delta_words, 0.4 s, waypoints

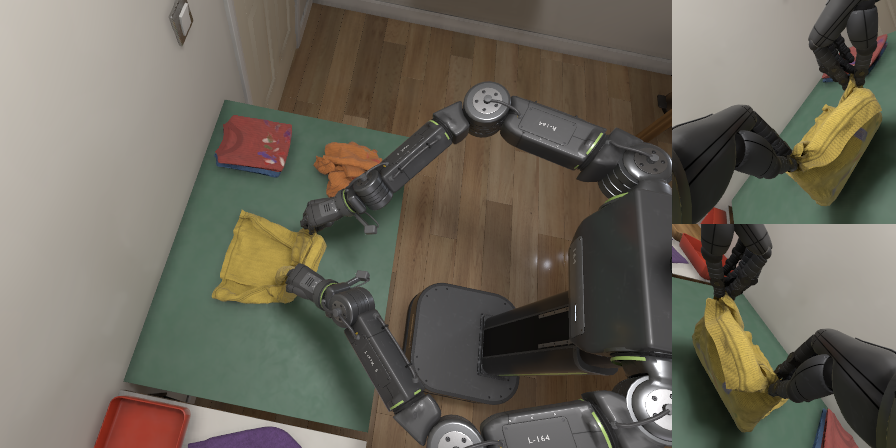R 7 957 349, -23 97 -5, -95 -24 -21, 1, tips 13 30 106, 19 44 106, 3 45 106, -11 39 102, -23 40 92. L -19 946 221, -20 97 14, 79 24 -56, 0, tips 11 -33 105, 14 -45 106, 3 -43 105, -10 -38 103, -23 -40 92. Base. Camera 1155, 6 93 36, 100 -7 0

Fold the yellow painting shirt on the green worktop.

R left 21 away 4 tipaway 0 close 1t503529487i497484493m501491495r500500500l500500500 L left 21 down 1 away 3 tipaway 0t504475489i503516494m500505497r500499500l500499500 B484500501
